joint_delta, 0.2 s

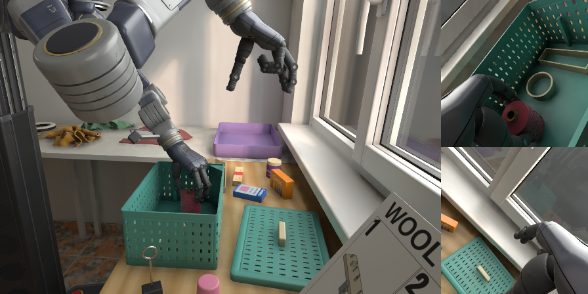R joints 51 72 -58 107 53 -97 38, 510 -231 350, 0 0 -100, 100 0 0, 96, tips 15 -12 123, 23 106 124, 6 106 125, -10 40 69, -21 39 64. L joints 14 37 -97 92 5 -56 51, 373 -128 56, 7 -8 -99, -74 66 -11, 44, tips 15 -16 124, 24 -74 125, 7 -75 125, -10 -43 56, -22 -42 51. Torso joints 647. Base. Camera 339 -794 403, 16 94 -30, 99 -16 2

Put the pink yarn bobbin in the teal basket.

R500500500499500500500495t500508501i500489501m500492500r500500497l500500496 L498500501497501500500486t501494499i499504499m500503499r500500500l501500500 B500500500
